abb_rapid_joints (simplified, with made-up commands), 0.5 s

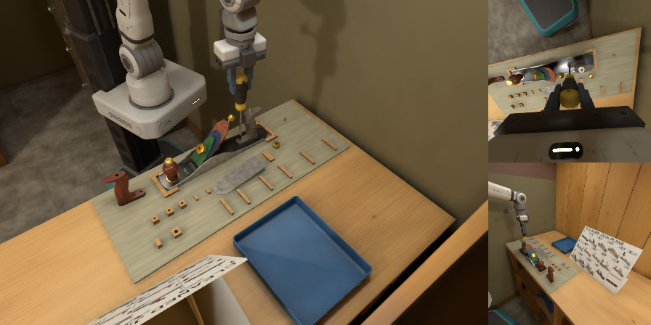R joints 7 6 101 0 73 19, 503 -55 1036, 0 0 -100, 43 90 0, 31. Torso joints 367. Camera 893 -594 1510, -38 54 -75, 81 58 1
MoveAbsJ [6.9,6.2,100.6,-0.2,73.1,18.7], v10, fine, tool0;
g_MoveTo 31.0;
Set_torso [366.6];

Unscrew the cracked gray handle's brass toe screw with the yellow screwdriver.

MoveAbsJ [6.8,6.0,101.9,-0.2,72.1,21.5], v20, fine, tool0;
g_MoveTo 21.5;
